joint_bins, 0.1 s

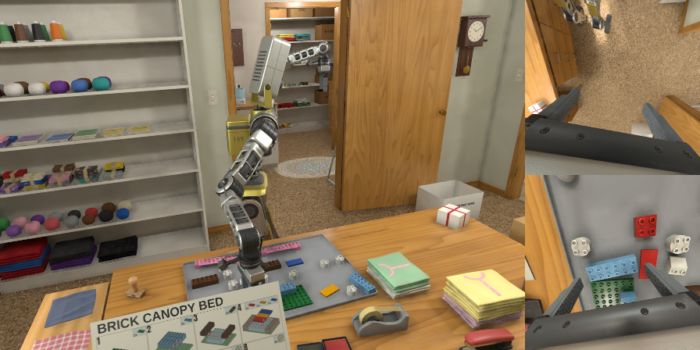R joints -43 42 69 58 -125 84 83, -13 -711 53, 0 0 -100, -42 91 0, 110. L joints -14 138 35 80 136 -106 19, 385 337 568, 0 0 -100, 0 100 0, 110. Torso joints 469. Base. Camera 48 -1600 795, -1 94 -35, 100 -1 -4

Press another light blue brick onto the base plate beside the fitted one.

128 128 128 128 128 128 128 254 128 128 128 128 128 128 128 255 128 128 128 128
